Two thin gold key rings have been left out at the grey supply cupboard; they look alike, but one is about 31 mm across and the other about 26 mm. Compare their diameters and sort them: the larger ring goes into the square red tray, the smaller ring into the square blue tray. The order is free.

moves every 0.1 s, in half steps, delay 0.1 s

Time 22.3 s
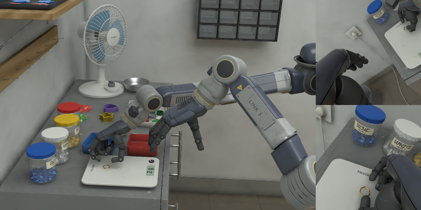C522 R466660533494594466401499514017t517524606i518570608m506544574r490540566l478539559e564618588 L517621490500600500600500495096t515512623i521394624m504394625r487393622l472396602e583614438

hold
hold
R504506502
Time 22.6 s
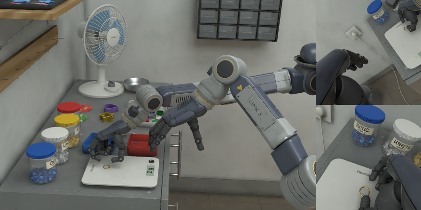C522 R466660534494594466401499514017t517524606i518570608m506544574r490540566l478539559e564618588 L517621490500600500600500495096t515512623i521394624m504394625r487393622l472396602e583614438

R504514502
R504518500
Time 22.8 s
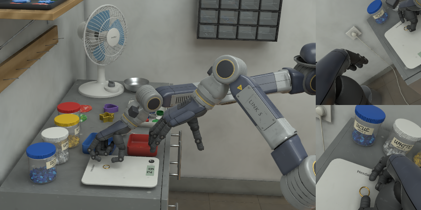C522 R466661534494594466401499514017t517524606i518570608m506544574r490540566l478539559e564619588 L517621490500600500600500495096t515512623i521394624m504394625r487393622l472396602e583614438

R504516500
R504510502
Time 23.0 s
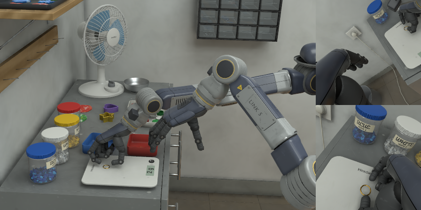C522 R466663533495594466401499514017t517524606i518570608m506544574r490540566l478539559e564620588 L517621490500600500600500495096t515512623i521394624m504394625r487393622l472396602e583614438

R504504502
R504502502
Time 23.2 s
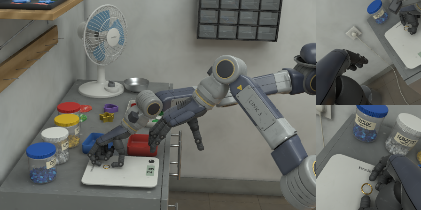C522 R466664533495594466401499514017t517524606i518570608m506544574r490540566l478539559e564620588 L517621490500600500600500495096t515512623i521394624m504394625r487393622l472396602e583614438

Ri499500500
hold
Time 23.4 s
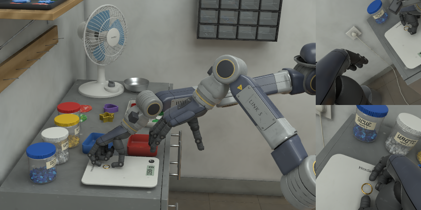C522 R466664533494594466401499514017t517524606i518570608m506544574r490540566l478539559e564620588 L517620490500600500600500495096t515512623i521394624m504394625r487393622l472396602e583614438

hold
Rt500505500i501495500
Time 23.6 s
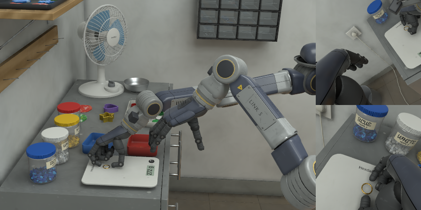C522 R466664533494594466401499514017t517524606i517570608m506544574r490540566l478539559e564620588 L517620490500600500600500495096t515512623i521394624m504394625r487393622l472396602e583614438

R504500502
Ri501495500
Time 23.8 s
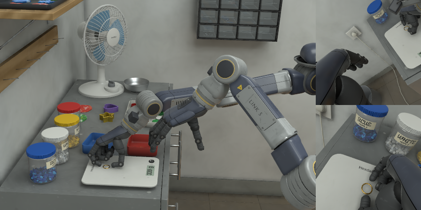C522 R467664533495594466401499514016t518525606i517569608m506544574r490540566l478539559e564620588 L517621490500600500600500495096t515512623i521394624m504394625r487393622l472396602e583614438

Ri500495500
Ri500495500
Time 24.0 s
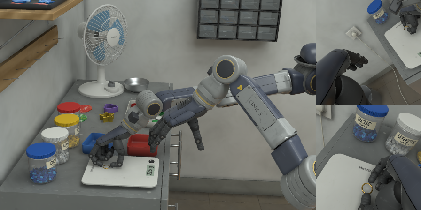C522 R467664533495594466401499514011t518529606i518565608m506544574r490540566l478539559e564620588 L517621490500600500600500495096t515512623i521394624m504394625r487393622l472396602e583614438

Rt500502500i501495500
Rt499500501i500499500
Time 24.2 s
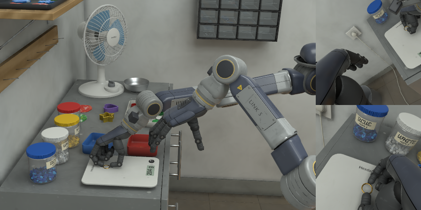C522 R467664533495594466401499514009t518529606i518562608m506543574r490540566l478539559e564620588 L517621490500600500600500495096t515512623i521394624m504394625r487393622l472396602e583614438

Rt499501499i500498498m500500499r500500499
R504500502t500503499i501497498m500500497r500500497l501500497
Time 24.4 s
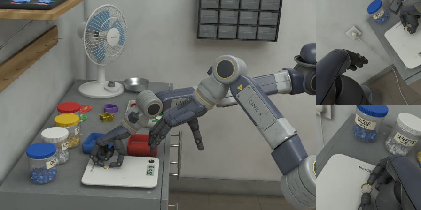C522 R466664534494594466401499514008t518529606i518561608m506543574r490540566l478539559e564620588 L517621490500600500600500495096t515512623i521394624m504394625r487393622l472396602e583614438

Rt500504499i501495498
Rt500502500i500498500m500500497r500500497
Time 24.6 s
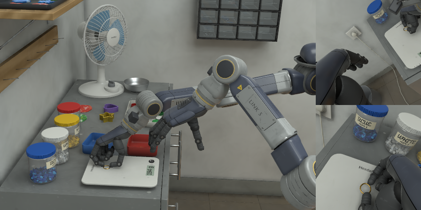C522 R467665533495594466401499514006t518530605i518560607m506543573r490540565l479539558e564620588 L517621490500600500600500495096t515512623i521394624m504394625r487393622l472396602e583614438

Rt500501500m500500497r500500497l500501498
Ri500497499m500500497r500501498
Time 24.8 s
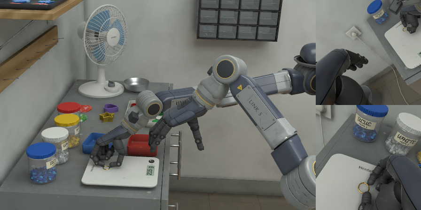C522 R467664534494594466401499514006t518531606i518560607m506544571r490540563l479539556e564620588 L517621490500600500600500495096t515512623i521394624m504394625r487393622l472396602e583614438

Rt500501499m500500497r500501498
Rt500503499i501496499r500501498l500501499
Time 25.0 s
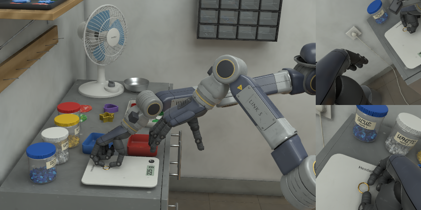C522 R467664534494594466401499514006t518531606i518560607m506544569r490540561l479540555e564620588 L517621490500600500600500495096t515512623i521394624m504394625r487393622l472396602e583614438

R504494502m500501498r500501498l500501498
R504488502i501495498m500501498r500501498
